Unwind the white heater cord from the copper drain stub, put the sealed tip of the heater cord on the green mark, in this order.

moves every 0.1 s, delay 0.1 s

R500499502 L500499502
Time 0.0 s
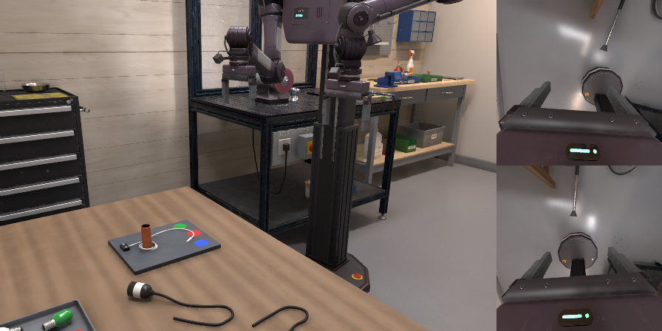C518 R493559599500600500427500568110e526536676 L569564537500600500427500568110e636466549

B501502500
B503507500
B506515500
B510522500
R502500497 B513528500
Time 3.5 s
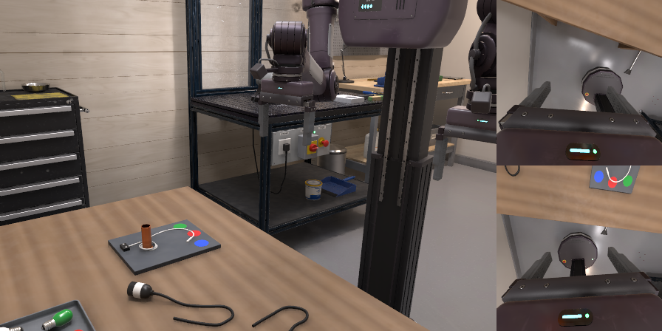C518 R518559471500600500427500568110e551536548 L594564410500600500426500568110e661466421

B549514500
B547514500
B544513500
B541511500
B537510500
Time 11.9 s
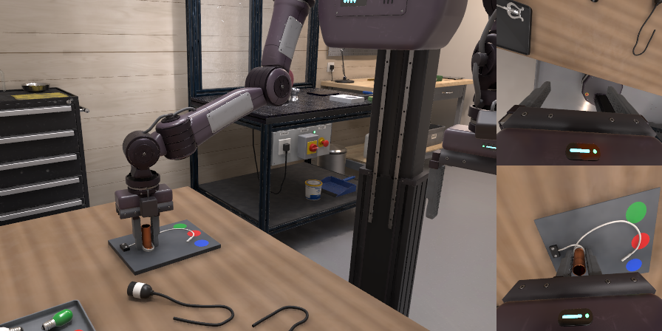C518 R446613453500600500587500549024e513532507 L576564374500600500426500568110e643466386

R502490502500477500500
R502489502500477500500
R502490503500476500500
R502491503500476499500
R502491503500476499500
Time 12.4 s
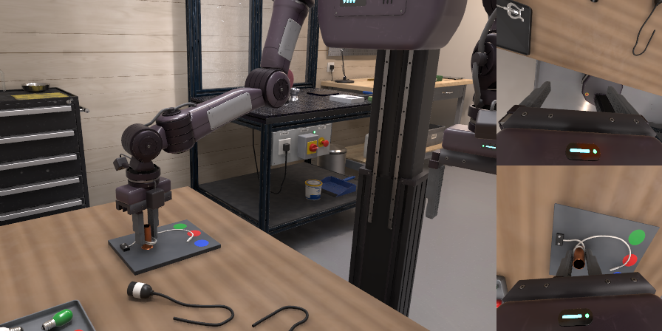C518 R446609453499600500558501582024e513533512 L576564374500600500426500568110e643466386

R502490503500476499500
R502490504500477499500
R501490504500477500500
R501490505501476500500
R501487505501477499500
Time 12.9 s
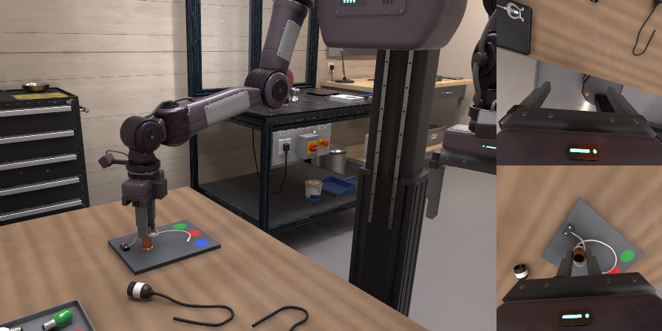C518 R446605453499600499516501599024e513534514 L576564374500600500426500568110e643466386

R501483505500477499500
R500485505500482500500
R500491505501492500497
R500496503501498500490
R500499501500500500490
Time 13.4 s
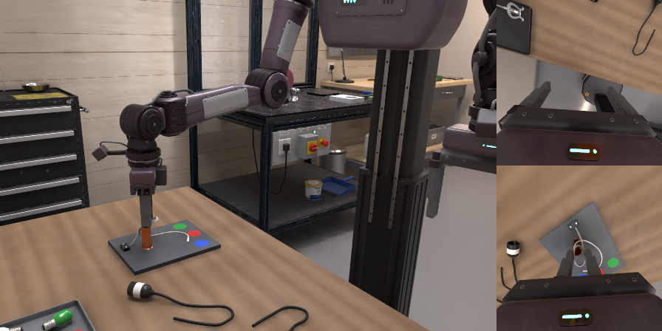C518 R446600454499600500487500599023e512534516 L576564374500600500426500568110e643466386

R500500500500500500490
R500500500500500499505
R500499501500500500510
hold
hold
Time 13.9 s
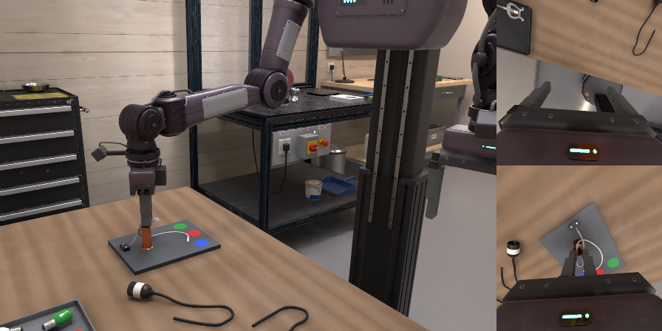C518 R446600454500600500487500599013e512534516 L576564374500600500426500568110e643466386

hold
hold
hold
R493496501500501500495
R486493502500502499500
